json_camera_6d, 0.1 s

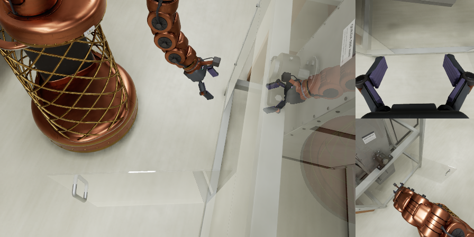R 137 -121 1007, 63 49 61, -24 86 -44, 96. Camera 1421, 4 -44 -90
{"arm": {"position": [0.137, -0.121, 1.007], "rotation": [0.740, -0.135, -0.659, -0.238, 0.864, -0.444], "gripper": 0.096}}

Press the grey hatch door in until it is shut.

{"done": true}
